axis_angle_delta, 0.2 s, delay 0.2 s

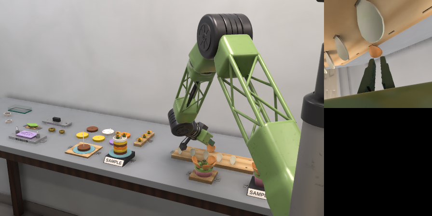R 986 -24 53, 43 -67 -60, 87 49 7, 14. Base. Camera -390 433 695, 93 -16 -32, -17 -99 2

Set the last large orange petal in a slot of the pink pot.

position: 0.3 -0.2 -0.1; rotation: 0.38 0.07 -0.92 26.8
base: 0.0 0.0 0.0
